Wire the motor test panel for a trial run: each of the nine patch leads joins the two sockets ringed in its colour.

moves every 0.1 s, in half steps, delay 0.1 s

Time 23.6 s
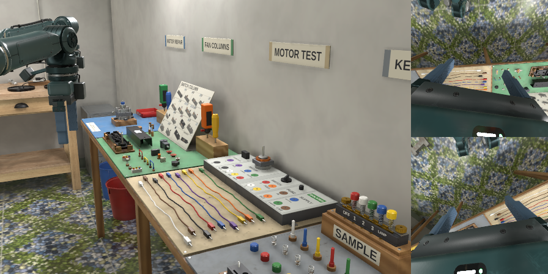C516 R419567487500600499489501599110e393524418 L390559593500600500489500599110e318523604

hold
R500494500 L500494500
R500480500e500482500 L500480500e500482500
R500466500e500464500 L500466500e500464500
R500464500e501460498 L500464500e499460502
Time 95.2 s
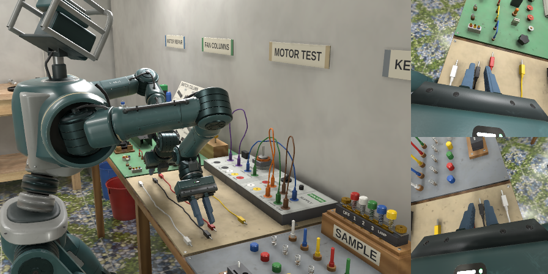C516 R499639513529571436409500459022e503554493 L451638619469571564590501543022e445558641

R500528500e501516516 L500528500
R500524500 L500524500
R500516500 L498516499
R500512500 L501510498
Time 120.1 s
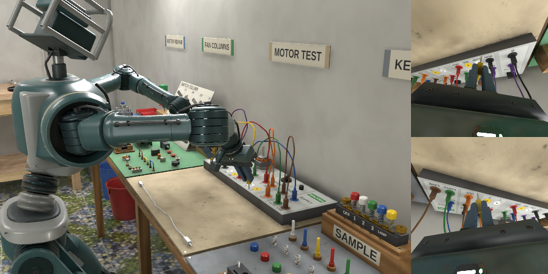C516 R532623561541584536421512560011e500557468 L506622620554584506508488599011e420555663

R512502545533518493500 L550504465484482471500
R519510546525514495500 L553508474487486477500e530528482
R526514541515510497500 L552512482491490486500
R527514535e507510533 L545516492497496494500
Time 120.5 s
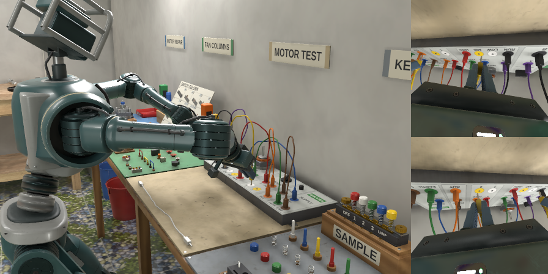C516 R536625571550572548430501571011e501565471 L518624613569572505494499600011e426563660

R522514523503502499500e505502525 L534514500
R515512515 L521512502
R510508507 L512508502
R505504503 L506504501
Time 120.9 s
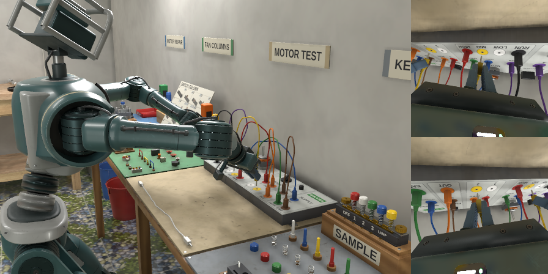C516 R540627576551571549431500572011e502567477 L525626613570571505493500600011e431565656

hold
L500500500
hold
hold
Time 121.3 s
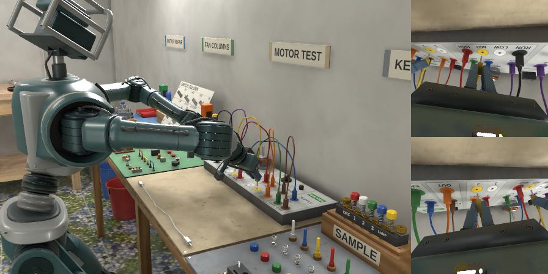C516 R540628576551571549431500572011e503568478 L525627613570571505493500600011e432565656

hold
hold
hold
R500504500 L499506502
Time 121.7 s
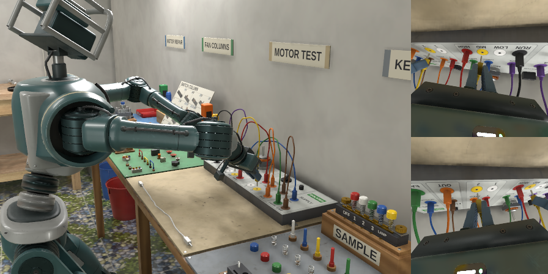C516 R540628576551571549431500572011e503567478 L525627613570571505493500600011e432565656

R500508500 L499510502
R500512500 L499512502
R500512500 L500510500
R500510500 L501510498
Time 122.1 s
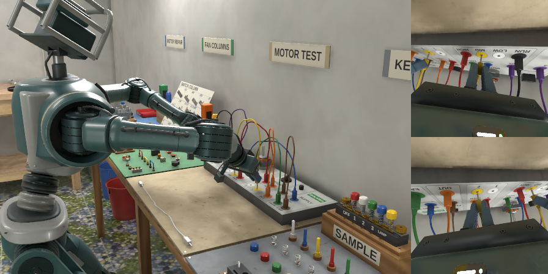C516 R540630576551571549431500572011e502568478 L525629613570571505493500600011e432567656

R500512500 L501512498
R500518500 L500518500
R502526501 L500524500
R502530501 L500530500
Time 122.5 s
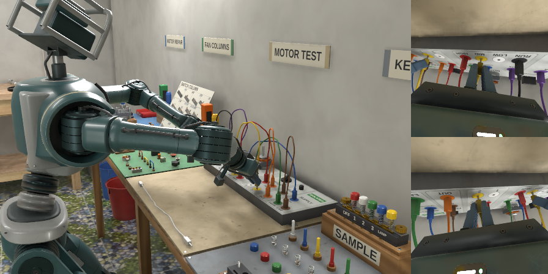C516 R540632576551571549431500572011e502570478 L525631613571571505493500600011e432568655

R500530500 L500532500
R502536501 L500538500
R502534501 L500536500
R502536501 L500536500
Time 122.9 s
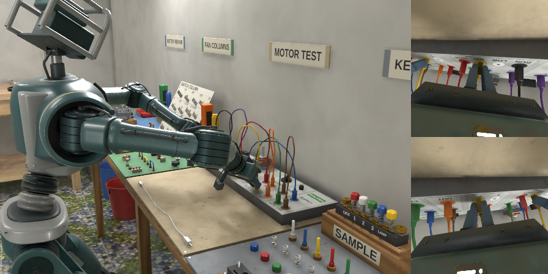C516 R540635576553569550431501572011e502573478 L525634613572569505493500600011e432571655

R502534501 L500534500
R502524501 L500524500
R502512501 L500514500
R502504501 L500504500
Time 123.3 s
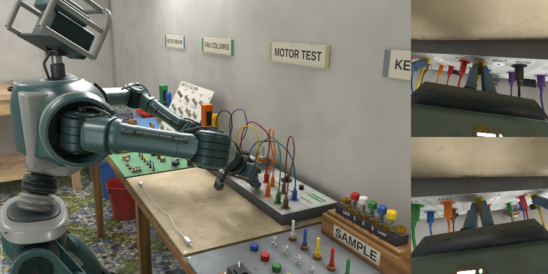C516 R540635576552570550431500572011e502573478 L525634613572570505493500600011e432571655

R500498500e502486501 L500498500
R500496500 L500496500e503486499
hold
hold
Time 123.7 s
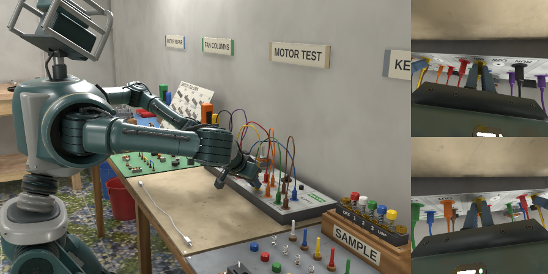C516 R540635576551571549431500572011e502572478 L525634613570571504493501600011e432570655

hold
R500496500
R500496500500500500511 L498498499500500500511
hold
R500500500
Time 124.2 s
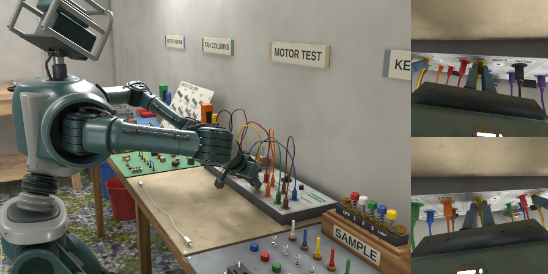C516 R541634576551571549431500572017e502571479 L525633613570571504493501600016e432570655

L499504502
R496502495 L496500500
R486484488 L483484498
R474468477497498501500 L466468496502502501500
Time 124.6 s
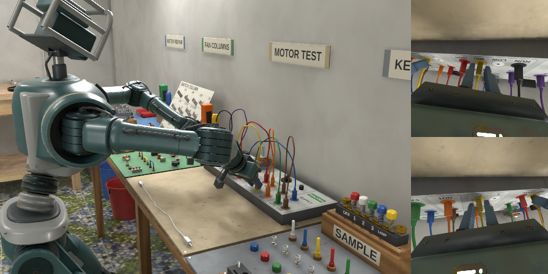C516 R539633575551571549431500572022e502571477 L524632613570571505493501600022e431569656

R463464462490492502500 L447464497506506510500
R463470451478486504500 L436472500512512520500
R468484445465480506500 L439484504518520530500
R470496441457476509500e495444488 L437496507522526539500
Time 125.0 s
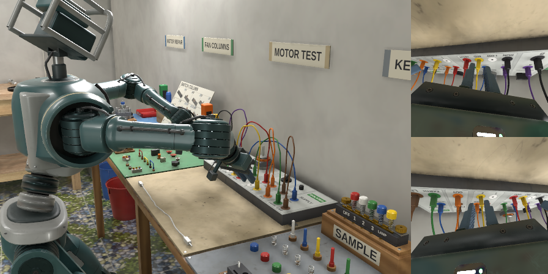C516 R532627566546577543426507566022e501565471 L513626613563577505500494600022e427563659

R464500431451474510500 L426502508525526543500
R453500418451472510500 L413502506526526541500
R443502406451472510500 L401502504525526543500e492462498
R439502402452472509500 L393500502525526543500e493462496
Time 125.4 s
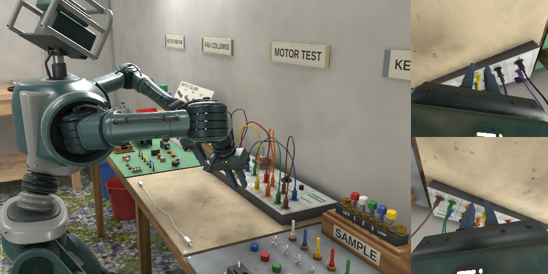C516 R523626550533592522413521545022e499555467 L495626614538592510525479595022e425553659

R437502401452472509500 L391500501525528543500e496468495
R437500401451474510500 L390502503525528543500e498472495
R437502405451474510500 L395502501523526542500
R440502409452474509500e494482499 L400502501525526543500
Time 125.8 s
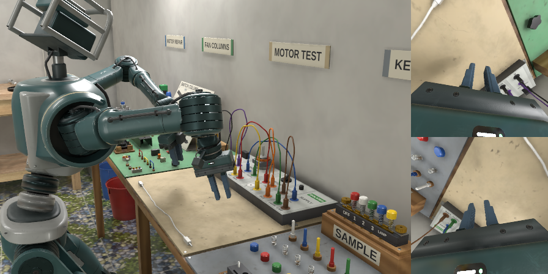C516 R509626529525597494405526517022e496549461 L471626614512597522551475582022e424546659

R440504416452472509500e499482511 L404504497525526543500
R443506424451472510500e506486523 L410506495526526541500
R447508438452474509500 L422508493524526540500
R453510452455476508500 L437510491522524539500
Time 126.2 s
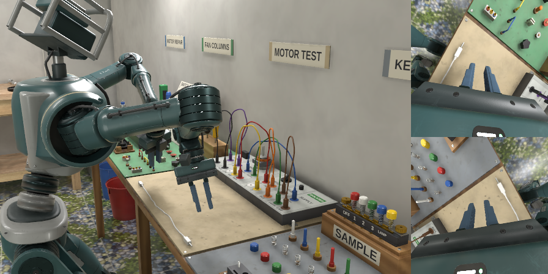C516 R495627510523589462403519485022e497546465 L449627613487589543576481563022e432543651

R461512468460478508500 L452512488520522535500
R468512479467482507500 L465512488516518529500
R477512488472484506500 L475512491514516525500
R483510493475486505500 L484512492514514521500
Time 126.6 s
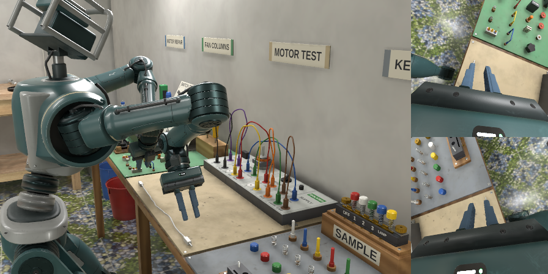C516 R488629505526579445406508468022e500547475 L441629611475579556586492550022e440546644

R490512497479488505500 L491512495511512517500
R496514498485492503500 L496512498509508514500
R498514499490496502500 L498514499504506509500
R498512499496498500500 L500514500
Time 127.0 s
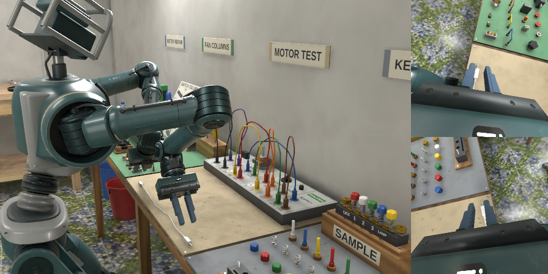C516 R486632504528571436408500460022e502550485 L439631610471571564591499542022e446550637

R500508500 L500508500
hold
hold
R497518501 L500516500
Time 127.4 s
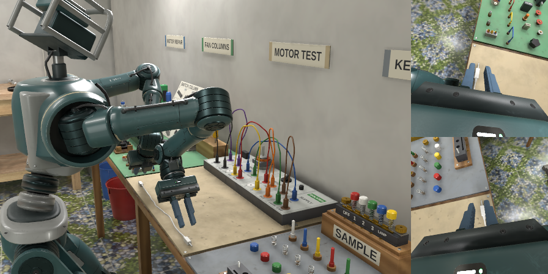C516 R486634504529571435409500460022e503552487 L439633610471571564591500542022e447552636

R496534503 L502534501
R497538501 L503538499
R499534502502498501500 L501532498
R500528500 L498528499e507512490
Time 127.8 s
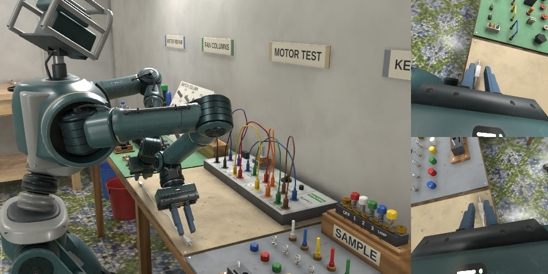C516 R485640504529571435409500459022e503556489 L439639610471571564591500542022e448556635

R500522500 L500524500e506508492
R500518500 L500516500e504512493
R500512500 L500512500
R500506500
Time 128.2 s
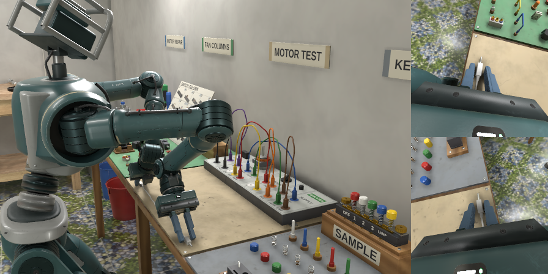C516 R485645504529571436409500459021e504560491 L439644610471571564591500542022e450559633

R500504500500500500500 L500504500500500500500
hold
hold
R500504500502500501478 L500504500498500499478
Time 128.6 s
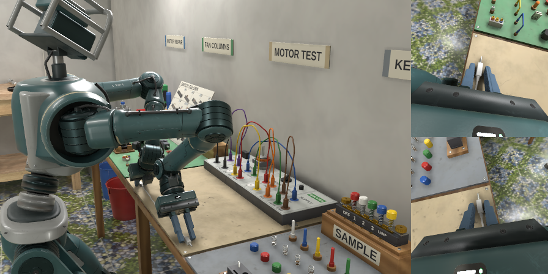C516 R485645504529570435409500459021e504560491 L439644610471570565591500542022e450559633

hold
hold
hold
hold
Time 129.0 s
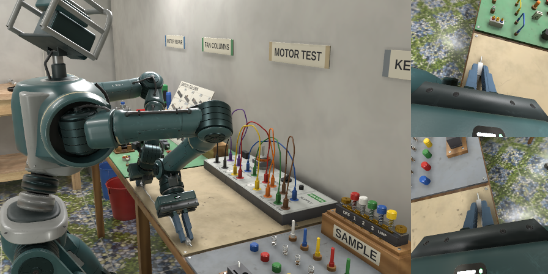C516 R485645504529571435409500459011e504560491 L439644610471571564591500542011e450559633

hold
R502490501503502499500 L504488502
R501464503505504498500e497464489 L504464502497498496500
R503442506514510494500e493448467 L506444501496490486500
R510438512526520489500 L512440502490478472500
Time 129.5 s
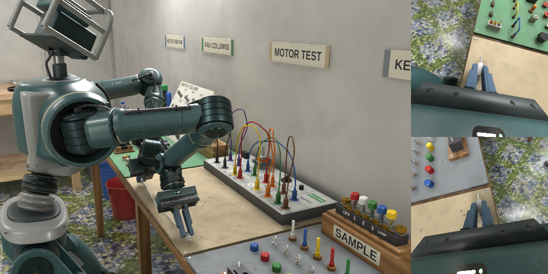C516 R486638505528574439407504463011e503553487 L440637610472573562589496545011e447553636

R521444520536528487500 L526444507486470463500
R534452529541532486500 L541450513484468458500
R543460539544534485500 L552460516484468458500
R552468548545534483500 L563470518484468458500
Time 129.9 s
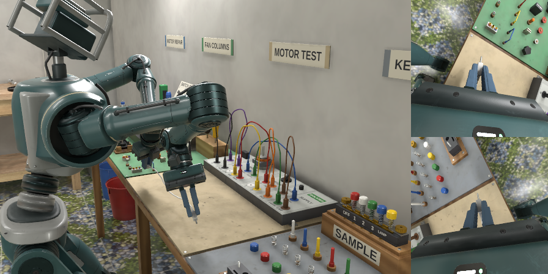C516 R491628510525585454403520485011e500547474 L447627612482585549575479563011e438544646

R558476558543534482500 L576478520483466455500
R561484564543534482500 L579484522483466455500e459494530
R563492570545532483500 L584490522485468456500e469500524
R564498572545532483500 L587496519485468456500e477512522
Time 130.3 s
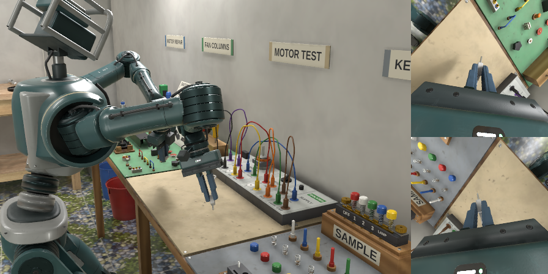C516 R504623523528594478407532520011e497546465 L463622617502594535546468583011e427541655

R564500579545534483500 L592500519483468455500e484518517
R568500586545534483500 L595502521483468455500e491518513
R564502593543532482500 L597500518483468455500e498522508
R557502598543532482500 L595500512483468455500e508528502
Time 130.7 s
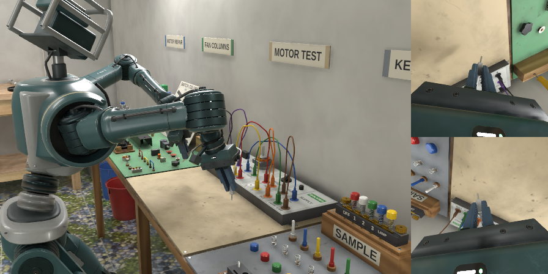C516 R519623541537593502421530554011e498549467 L484622621526593527512469594011e423544658

R547500604546532481500 L592500506483468455500e515528497
R534500606545532483500 L585502498483468455500e518530496
R520502599542530484500 L570502492484470458500e519532494
R508502588538528484500 L555502486487474461500e521528491
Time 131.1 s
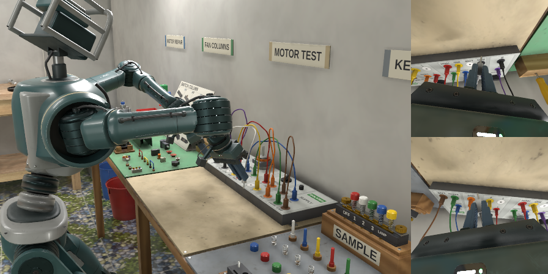C516 R529623563551583520442517579011e502554479 L503622622550583525479483596011e426550658

R503504576534524487500 L546504486488478467500
R506508569528520490500 L544508489488480471500
R515514558520514492500 L544512498492486480500
R523518542509506496500e499518540 L542516506498494492500
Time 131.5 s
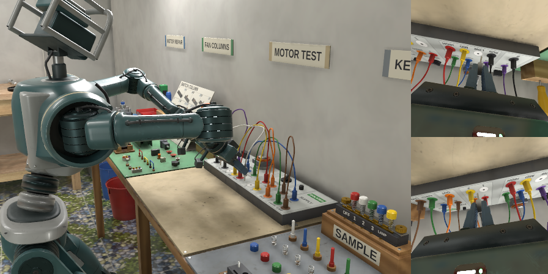C516 R531625581564572528459500591011e504563494 L515624620564571529460499592011e432559655

R526516527e498508529 L534514509499498497500
R519512515 L523512508
R511508506 L513508505
R505504503 L506504501
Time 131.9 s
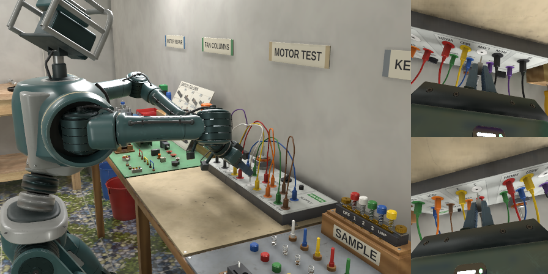C516 R536627585564571529459500591011e503565497 L521626622565571529459500591011e434561653

hold
hold
R500500500
L500500500
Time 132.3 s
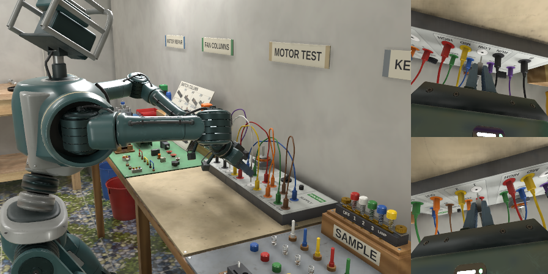C516 R536628585564571529459500591011e503565498 L521627622565571529459500591011e434561653

hold
hold
hold
R500504500 L500504500
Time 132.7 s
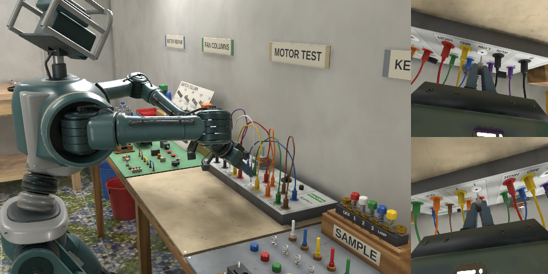C516 R536628585564571529459500591011e503565498 L521627622565571529459500591011e434561653

R500510500 L500510500
R501512498 L500512500
R501512498 L500512500
R500512500 L500510500
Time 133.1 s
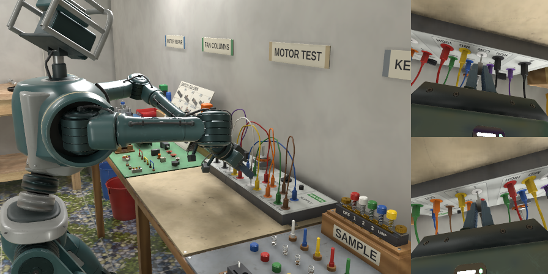C516 R536630585564571529459500591011e503566498 L521629622565571529459500591011e435562653

R500512500 L500512500
R500516500 L498518499
R500524500 L500528500
R500532500 L500530500e505510496
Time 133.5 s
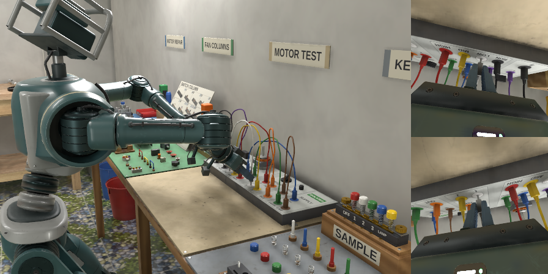C516 R536632585565570529459500591011e503568498 L521631622565570529459500591011e435564653

R502536501 L500532500
R502538501e498516508 L500534500
R502544501e498512508 L500538500
L500536500
